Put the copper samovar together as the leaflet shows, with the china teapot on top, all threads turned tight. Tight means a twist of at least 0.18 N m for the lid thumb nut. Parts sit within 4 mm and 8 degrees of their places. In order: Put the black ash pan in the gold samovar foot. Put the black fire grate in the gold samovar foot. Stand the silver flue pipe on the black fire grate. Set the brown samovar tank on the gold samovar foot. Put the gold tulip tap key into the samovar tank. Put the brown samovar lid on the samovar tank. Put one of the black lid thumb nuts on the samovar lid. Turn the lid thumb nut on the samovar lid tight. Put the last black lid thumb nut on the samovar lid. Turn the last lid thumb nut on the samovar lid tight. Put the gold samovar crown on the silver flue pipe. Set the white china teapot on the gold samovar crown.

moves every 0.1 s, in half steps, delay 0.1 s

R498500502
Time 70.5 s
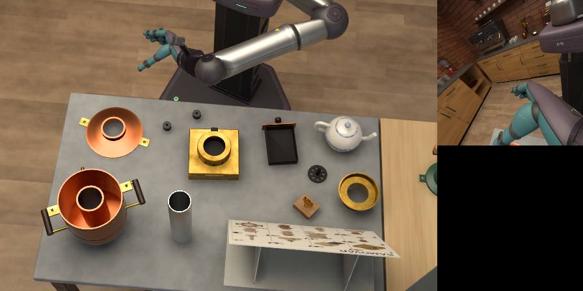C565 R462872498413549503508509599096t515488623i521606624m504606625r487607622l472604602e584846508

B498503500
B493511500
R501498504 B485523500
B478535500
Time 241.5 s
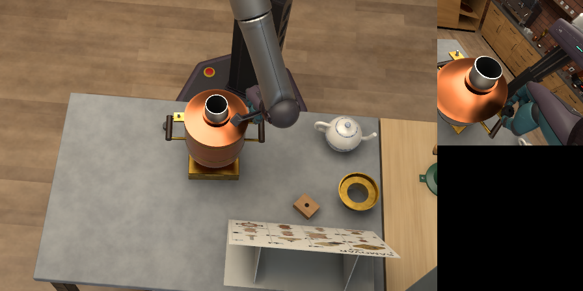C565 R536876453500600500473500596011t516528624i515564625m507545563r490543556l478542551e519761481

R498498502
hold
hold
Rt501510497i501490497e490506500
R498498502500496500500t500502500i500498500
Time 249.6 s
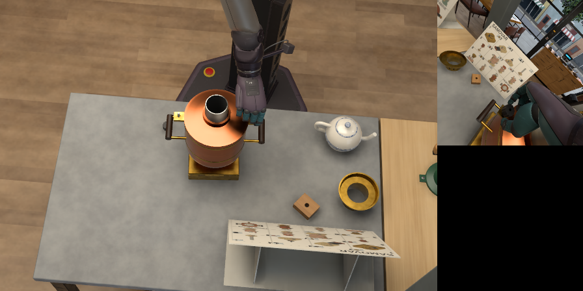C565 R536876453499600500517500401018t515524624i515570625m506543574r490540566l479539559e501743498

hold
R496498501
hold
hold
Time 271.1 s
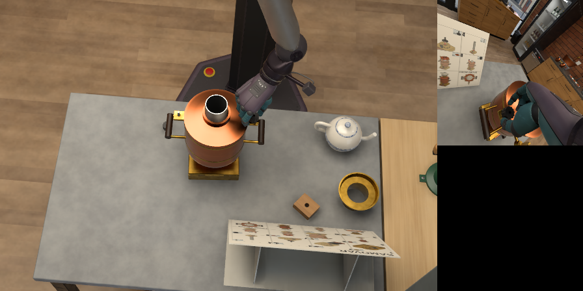C565 R536877450500600500431500428018t515524624i515570625m507543573r490541565l478540558e522744490

R499498508500362498500l500499501e378500544
R497498509500376498500e372510547
R495498509500412498500
R495500507500448498500
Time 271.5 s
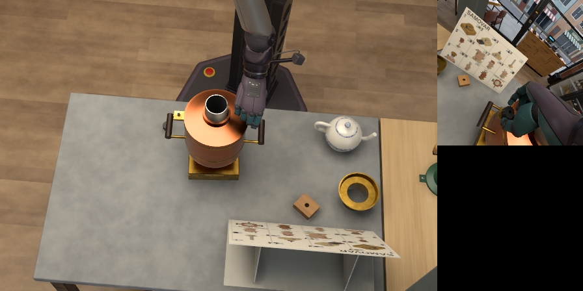C565 R536877451499600500496500400018t515524624i515570625m507543574r490540566l478539560e507743495

hold
hold
hold
R498498502
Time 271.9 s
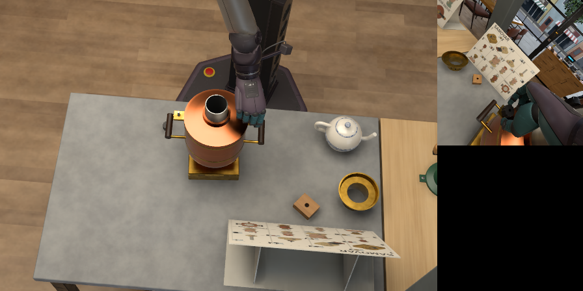C565 R536877452500600500519500402018t515524624i515570625m507543574r490540566l478539560e499744498

Rt500505500i500496500
hold
R500498502500502500500t500505500i500496500
Rt500504500i500496500
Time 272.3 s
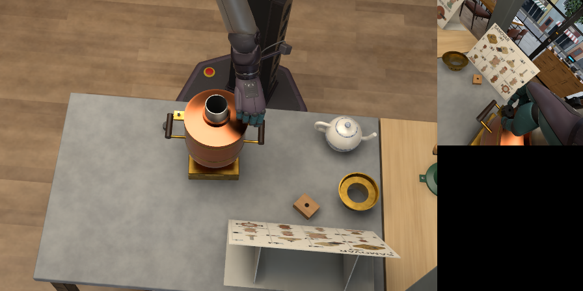C565 R536877451500600500519500402013t515527624i515568625m507543574r490540566l478539560e499744498

R500498500498506500500t500502500i500498500
R500498500498518500500t501508498i501493498m500500498r500501498l501500499
R500500502500538500500t501514495i502488496m500500497r500500497l501500497
R500500500500572500500t502516495i502486496m500500497
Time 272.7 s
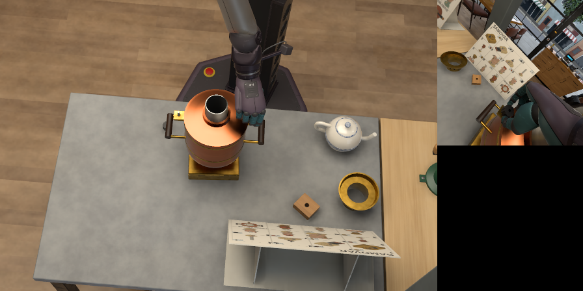C565 R536877451500600500516500401012t515528625i515566625m507543574r490540566l478539560e500744498

R500498500500602500500t502517495m500500497r500500497l501501497e611490462
R498498500500626502500m500500497r500500497l501501497
R498498502500638502500m500500497e613506462
R496498503500644502500m500500497r500500497l500500498
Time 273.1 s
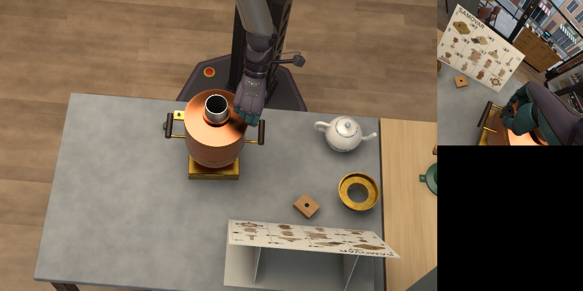C565 R536877451501600500473500404010t513528624i516564625m507544570r490540562l479540556e513742493

R499498504500646502500
R499498506502646502500t505517495m500500497r500501497l500500498
R499498508502646502500
R499500508502646500500m500500497r500501498l500501498
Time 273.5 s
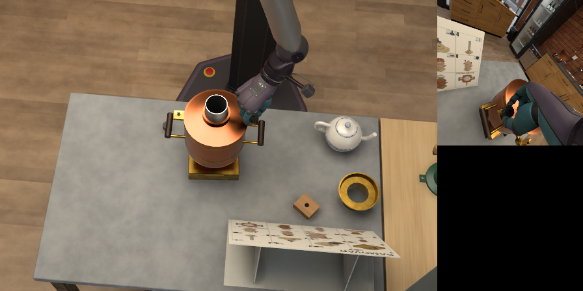C565 R536877451500600499415500448010t513528624i516564625m507544567r490540559l479540553e525745488

R501500508502646500500
R501500506502646500500
R501498506502646500500t504518495m500501499r500501499l500501499
R501498506502646500500
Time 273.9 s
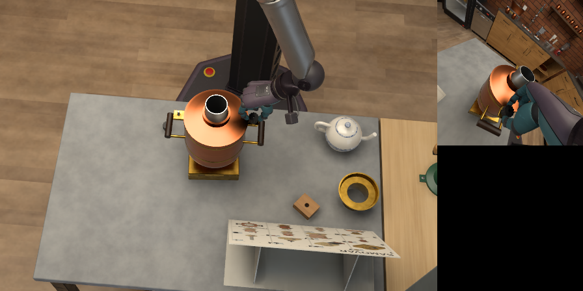C565 R536877451500600499402500521010t515528624i516564625m507544564r490541557l478541552e526753483

R501498506502644498500
R501498506502636498500t504517495r499502499
R499498504502622498500e438542497
R498498502502588500500
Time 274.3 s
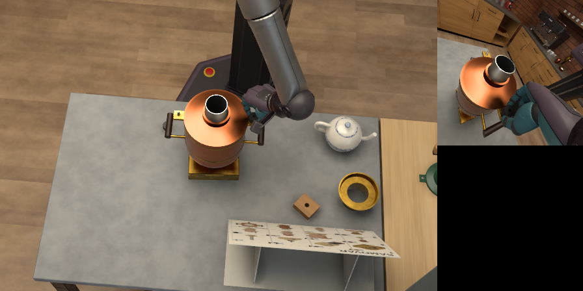C565 R536877451499600499442500582011t515529624i516564625m507545563r490542556l478542551e520761480

hold
hold
hold
hold
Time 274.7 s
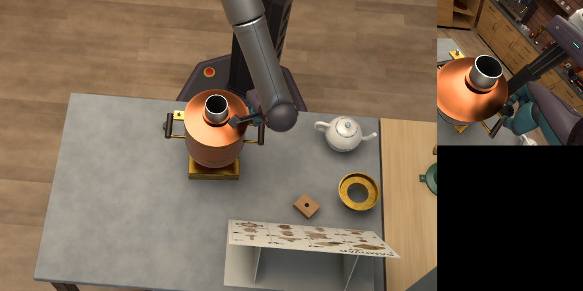C565 R536877451499600501477499597011t515529624i516564625m507545563r489543556l478542551e515765480

hold
R498498502498498498500t503513497i501491498
R498498502498494498500t501504499i500497499
R499498504500484500500t500499500i500501500
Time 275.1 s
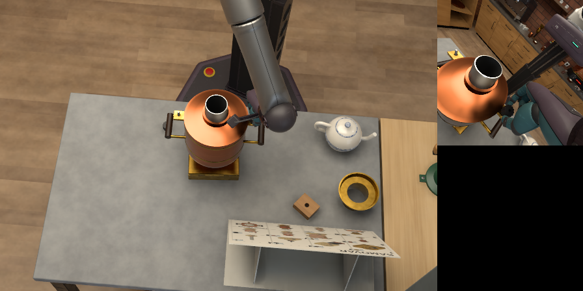C565 R536877451500600500477500597011t515529624i516565625m507545563r489543556l478542551e515765480

R499500504500466500500t500497500i500503500
R499500504500432500500t500496500i500503500
R498500502500400500500
R500498502500376500500
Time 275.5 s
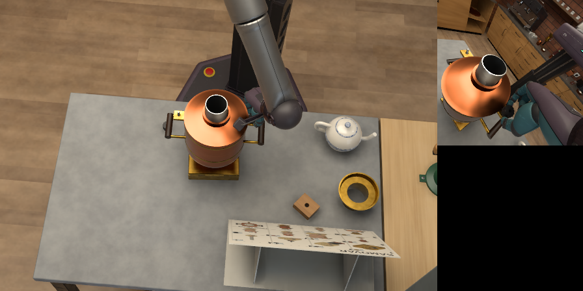C565 R536877452500600500451500587017t515524624i516568625m507545563r489543556l478542551e518763480

R500496502500362500500m500499505r500498504l501499504
R500496502500358500500i500501500m500498507r500499503l500499503
R500498502498356500500m500498507r500498507l501498506
R500498502498356500500m499500506r500499504l500499503
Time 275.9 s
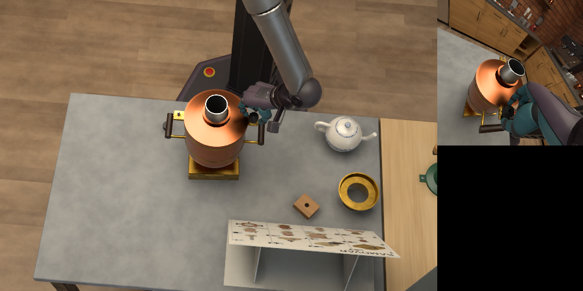C565 R535877451500600500409500541017t515524624i516569625m507543568r490542559l478541554e522758481

R500498502498356500500m499501504r500500504l500500503
R501498504500356500500m500500502r500500502l500500502
R501498504500356500500i499500500m500501502r500500502
R503498506500356500500r500500502
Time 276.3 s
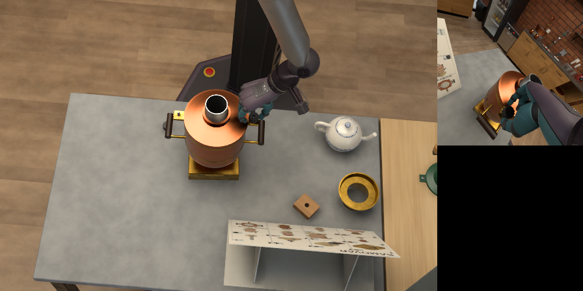C565 R535877451500600500405500467017t515524624i516570625m506543573r490541564l478540558e524750486

R503498508500356500500r500500502l501500501
R501498508500356500500r500499501
R502498510500356500500e401486540
R500498510500362498500e378500544
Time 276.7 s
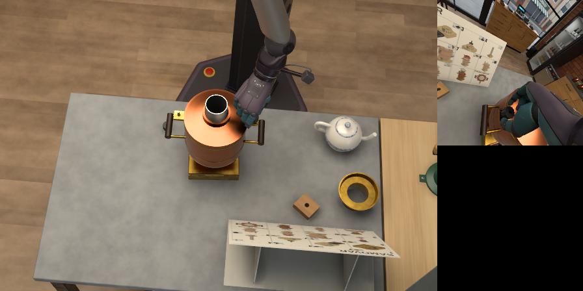C565 R536877450500600500454500411018t515524624i515570625m506544574r490541566l479539559e520743491

R498498511500376498500e370512545
R495498509500412498500e397514538
R495498505498448500500
hold
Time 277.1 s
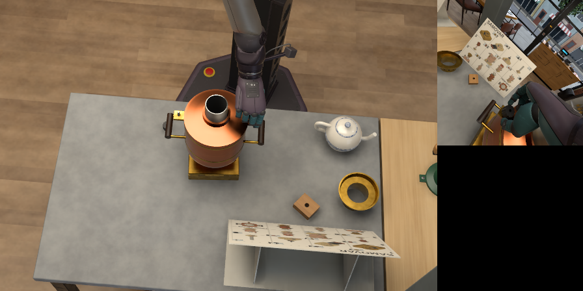C565 R536877451499600501513501401018t515524624i515570625m506544574r490540566l479539559e503743497

hold
hold
R498500502
Rt500505500i500495500l500500501
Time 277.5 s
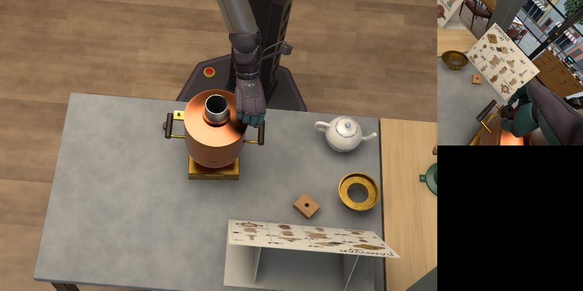C565 R536877451499600500519500402018t515524624i515570625m506544574r490540566l479539559e499744498

R500500502500502498500
Rt500505500i500495500
Rt500504500i501495500
R500498502500506500500t500503499i500496499
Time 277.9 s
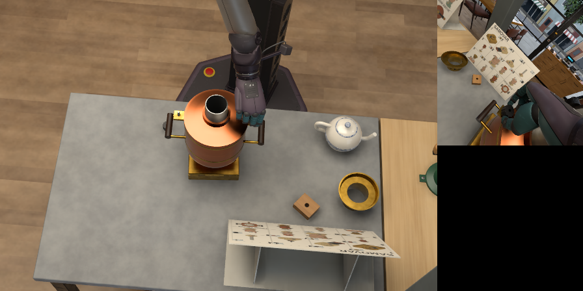C565 R536877451500600500519500402012t515528625i515566626m506544574r490540566l478539560e499744498

R500498502500518500500t500509497i501491497m500500498r500500498l501500498
R500498502500538500500t501515495i502486495m500500497r500500497
R500498502500572500500t502516495i503485495m500500497l501500497
R500498502500602500500i502486496m500500497r500500497e611488462
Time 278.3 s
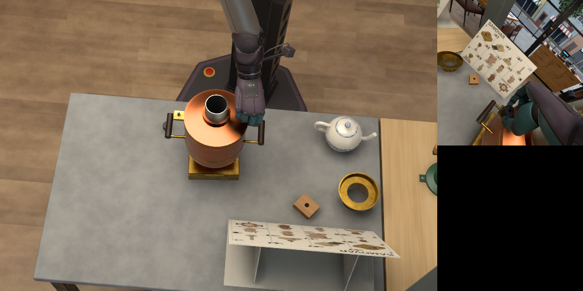C565 R536877451500600500508500400010t514529624i515564625m506544572r490540564l479539558e501744497

R498498502500626502500m500500497r500500497l501500498
R498498502500638502500t504515496m500500497l500500498e615504461
R498498502500644502500m500500497r500500497l500500498
R499498504500646502500
